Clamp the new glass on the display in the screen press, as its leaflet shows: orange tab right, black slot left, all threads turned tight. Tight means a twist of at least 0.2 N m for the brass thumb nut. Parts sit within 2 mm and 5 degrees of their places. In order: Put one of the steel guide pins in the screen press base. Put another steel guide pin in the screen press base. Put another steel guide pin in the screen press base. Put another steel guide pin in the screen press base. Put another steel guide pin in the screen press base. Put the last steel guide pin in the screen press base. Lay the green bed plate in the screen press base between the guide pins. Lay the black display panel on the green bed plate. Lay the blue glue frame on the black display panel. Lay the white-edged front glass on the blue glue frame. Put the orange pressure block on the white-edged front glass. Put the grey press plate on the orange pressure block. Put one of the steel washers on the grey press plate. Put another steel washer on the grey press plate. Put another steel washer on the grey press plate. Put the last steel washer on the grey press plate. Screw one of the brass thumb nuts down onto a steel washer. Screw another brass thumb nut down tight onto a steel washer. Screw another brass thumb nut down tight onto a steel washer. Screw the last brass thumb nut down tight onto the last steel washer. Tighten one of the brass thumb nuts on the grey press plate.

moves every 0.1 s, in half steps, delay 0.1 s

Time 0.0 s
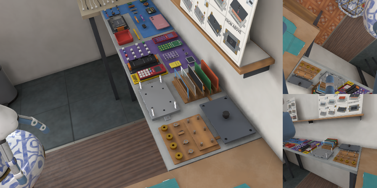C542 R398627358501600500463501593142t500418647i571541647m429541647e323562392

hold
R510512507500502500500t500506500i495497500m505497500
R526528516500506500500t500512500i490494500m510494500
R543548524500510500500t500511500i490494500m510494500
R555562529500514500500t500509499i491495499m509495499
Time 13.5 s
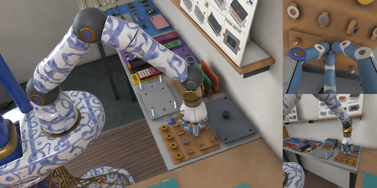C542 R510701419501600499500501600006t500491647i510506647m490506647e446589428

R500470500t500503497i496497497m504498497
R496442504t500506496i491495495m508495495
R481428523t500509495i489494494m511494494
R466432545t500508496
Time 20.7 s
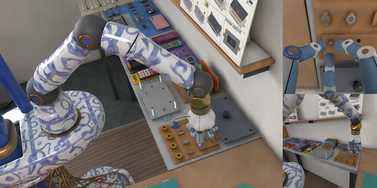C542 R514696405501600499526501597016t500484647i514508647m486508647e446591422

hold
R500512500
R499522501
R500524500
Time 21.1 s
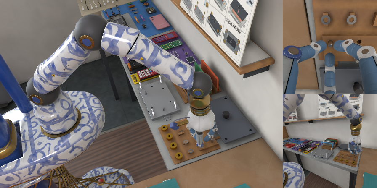C542 R514698405501600499526501597016t500484647i514508647m486507647e447591422

R500520500t500504500i498499500m503499500
R500514500t500506500i496498500m505498500
Rt500506500i496497500m505498500
Rt500506500i495497500m505497500
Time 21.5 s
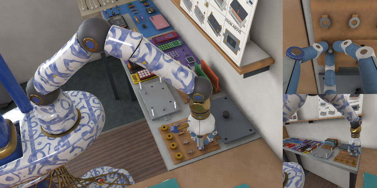C542 R515701405501600499526501597009t500489647i512507647m489506647e448593421

R500500500t500506500i495497500m505497500
Rt500503498i497499498m503498498
R500496500t500505496i493496495m507496495
R500472500t500508494i489494492m511493492
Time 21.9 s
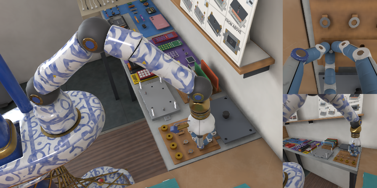C542 R515701405501600499526501597004t500491647i510506647m491505648e448593421

R497442506t500509495i489493493m511493493
R488428527i489494494
R479430552
R469456578
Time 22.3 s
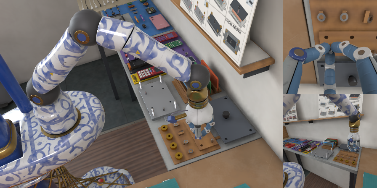C542 R513689409502600499526501597003t500492646i509505646m492505646e444588423

R464484595
R461498603
R460500605
R460498605
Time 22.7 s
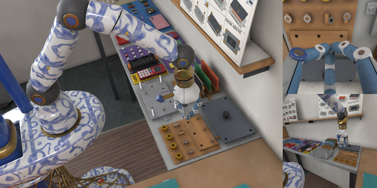C542 R505686429502600498526501597003t500492646i509505646m492505646e437580432

R461498603
R460500602
R461504600
R466526589
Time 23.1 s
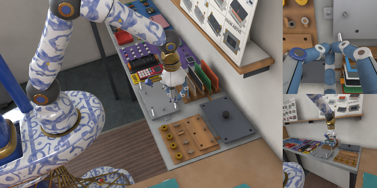C542 R496686451502600499526501597003t500492646i509505646m492505646e431575441

R474548569
R486552539
R493540513
R499522501
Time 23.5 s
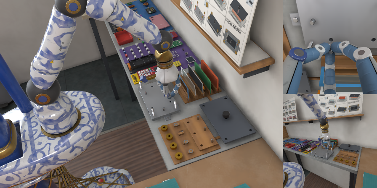C542 R492695463501600499526501597003t500492646i509505646m492505646e432577447

hold
hold
hold
R500502500
R501508499
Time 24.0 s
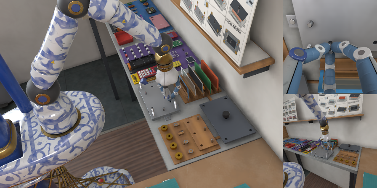C542 R492697463501600499526501597003t500492646i509505646m492505646e434578448

R501510499
R500510500
R500510500
R500512500t500508496m511495493
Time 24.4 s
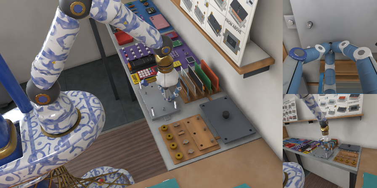C542 R492699463501600499526501597003t500492646i509505646m492505646e435579448

R500512500
R499512499
R499508499
R500500500
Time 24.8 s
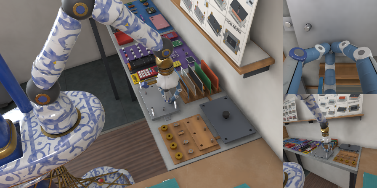C542 R492701463501600499526501597003t500492646i509505646m492505646e436580448

hold
R500500500
hold
hold
hold
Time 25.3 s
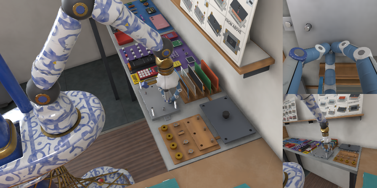C542 R492701463501600499526500597003t500492646i509505646m492505646e436580448

Rm510494494
Rt500504498i495497497m505497497
Rt500499500i500500501m500501500
Ri501501500m499501500
Rt500498500i502501500m499501500
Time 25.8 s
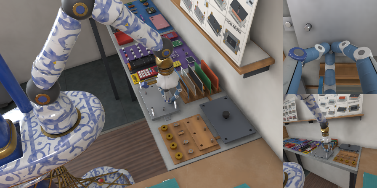C542 R492701463501600499526500597005t500491647i510505646m491506646e436580448

Rt500498500i502501500m499501500
Rt500497500i503502500m497502500
Rt500496500i504502500m496502500
Rt500496500i504502500m497502500
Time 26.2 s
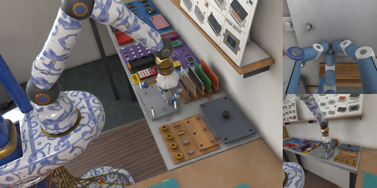C542 R492701463501600499526501597010t500488646i512507646m489507646e436580448

hold
Ri501501500
R500484500t500501500
R500460500t500501500
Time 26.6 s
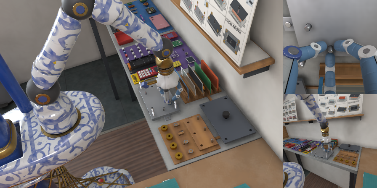C542 R492701463501600499526501597015t500485646i515508646m487508646e436580448

R509442487t500499500i499499500
R527438468
R546454447
R559480434
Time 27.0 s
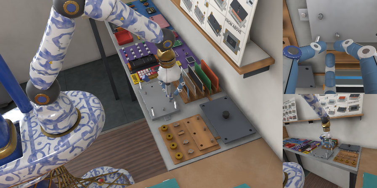C542 R495689459501600499525500597015t500485646i514508646m487508646e432577445

R565496427
R567500425
R561510431
R553528437
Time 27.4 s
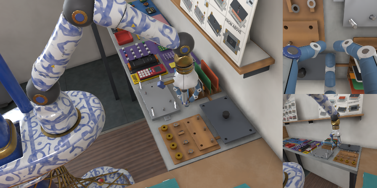C542 R509688443501600499526501597015t500484646i514507646m487508646e439581439

R537536458
R518534481
R504524496
hold
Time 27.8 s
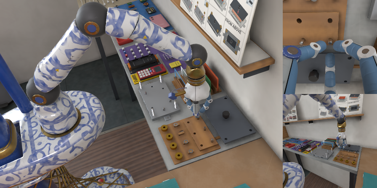C542 R516695436501600499526501597015t500484646i514507646m487508646e446588435

hold
hold
R499502501
R499512501
R500522500
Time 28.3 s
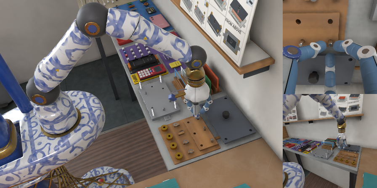C542 R516696436501600499526501597015t500484646i514507646m487508646e447589435

R500524500
R500520500t500502500i499500500m501499500
R500512500t500505500i497499500m503497500
R500506500
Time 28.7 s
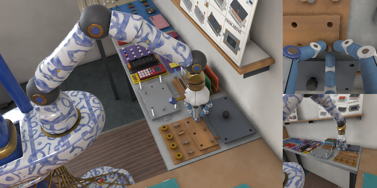C542 R516700436501600499526501597015t500485646i513507646m487508646e448591435

R500502500t500505500i497498500m504498500
Rt500505500i497498500m504498500
Rt500505500i497498500m504498500
R500494500t500501500i499500500m501499500
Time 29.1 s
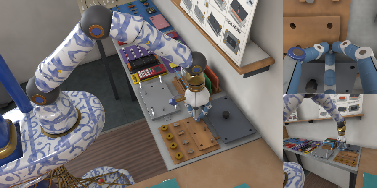C542 R516701436501600499526501597006t500490647i510506646m490506647e449591435

R500472500t500503498i496498498m505497497
R499446504t500507496i491495495m509495494
R487430520t500509495i489494494m511494493
R476430540i490494494
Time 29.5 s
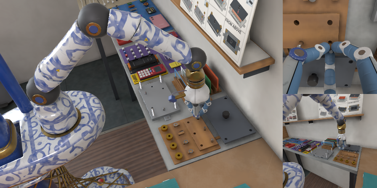C542 R516696436501600499526501597004t500491647i510506646m491505646e446589435

R461454565
R449482581t500507496
R445498588
R444500590
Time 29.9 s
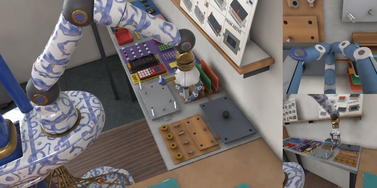C542 R508686449502600499526501597003t500492646i509505646m492505646e438581441

R444500590
R447498590
R445500591
R445504588
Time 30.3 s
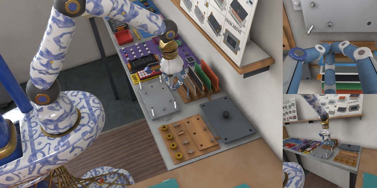C542 R496686468502600499526501597003t500492646i509505646m492505646e431576448

R453528574
R467550554
R483552530
R495538512501500501500
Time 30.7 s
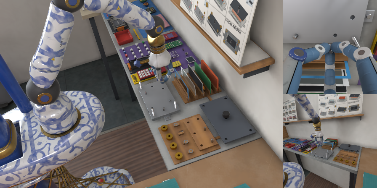C542 R486691484501600499526501597003t500492646i509505646m492505646e430577455

R500522500
hold
R499500499
hold
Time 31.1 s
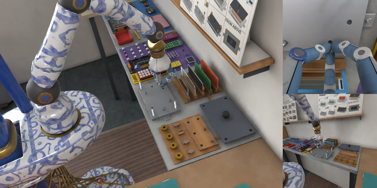C542 R485697485501600499526501597003t500492646i509505646m492505646e432579457

hold
R500504500
R499508499
R499512499
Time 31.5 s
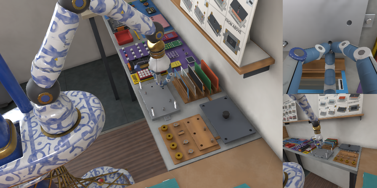C542 R485697485501600499526500597003t500492646i509505646m492505646e432579457

R501512499
R501510499
R501510499
R500510500
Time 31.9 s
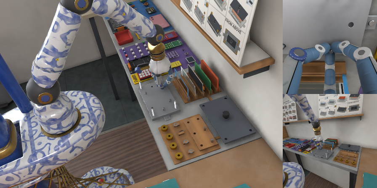C542 R485700485500600499526500597003t500492646i509505646m492505646e434580457

R500510500
R500506500
R500500500
hold
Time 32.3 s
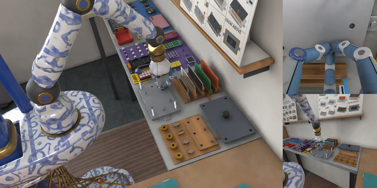C542 R485701485501600499526500597003t500492646i509505646m492505646e435581457

hold
Ri490495494m509494495
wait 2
Ri491496495m508495495
Rt500503499i496498498m504498498
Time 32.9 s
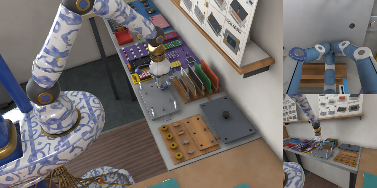C542 R485701485501600499526500597003t500492646i509505646m492505646e435581457

Rt500499500i501500500m500501500
Ri501500500m499501500
Rt500498500i501501500m498501500
Rt500498500i502501500m498501500
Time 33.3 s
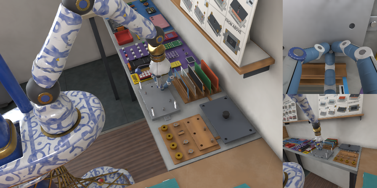C542 R485701485501600499526500597006t500490646i511506646m491506646e435581457

Rt500496500i503502500m497502500
Rt500496500i503502500m496502500
Rt500496500
Rm498501500
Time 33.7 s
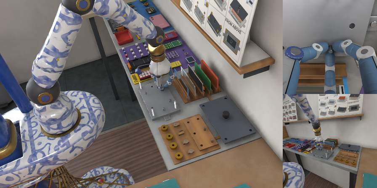C542 R485701485501600499526500597011t500487646i513507646m488507646e435581457

R500498500
R500480500t500501500
R500454497t500500501
R509440481500502500500t500499500i499500500
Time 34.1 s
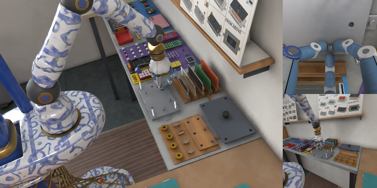C542 R485698485501600499526500597015t500486646i514508646m486508646e434580457

R524440457500506500500t500499500
R537460434500508500500i500500501m500500501
R544482418500510500500
R548498411499510501500
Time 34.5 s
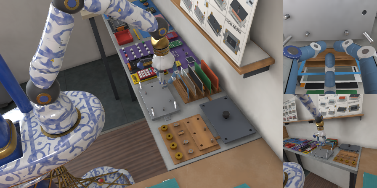C542 R491688474501600500530500595016t500485646i514508646m486508646e430576451

R549500409499510501500
R549500409500510500500
R549500409500512500500
R549500409499512499500
